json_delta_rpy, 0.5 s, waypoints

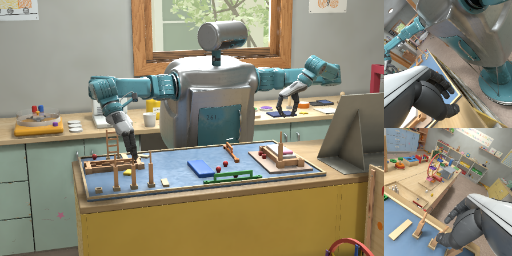R 620 -520 122, 4 26 -97, 99 -13 0, 14, tips 15 26 125, 15 68 125, 7 43 74. L 337 223 121, 0 0 -100, 23 97 0, 22, tips 15 -28 124, 23 -65 125, 6 -65 125. Base. Camera 2159 -974 591, -89 38 -24, 39 92 -1

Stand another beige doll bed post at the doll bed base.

{"right": {"position": {"x": 0.3, "y": -5.2, "z": -14.4}, "thumb": {"thumb_x": 0.2, "thumb_y": -0.6, "thumb_z": 0.0}, "index": {"index_x": -0.1, "index_y": -0.2, "index_z": 0.0}, "middle": {"middle_x": -0.1, "middle_y": 0.0, "middle_z": -0.3}}, "left": {"position": {"x": 0.4, "y": 0.1, "z": -0.2}, "thumb": {"thumb_x": 0.1, "thumb_y": 0.2, "thumb_z": 0.0}, "index": {"index_x": 0.0, "index_y": 0.6, "index_z": 0.5}, "middle": {"middle_x": 0.0, "middle_y": -0.2, "middle_z": -0.2}}, "base": {"forward": -0.1, "left": -0.1, "turn_left": 0.0}}
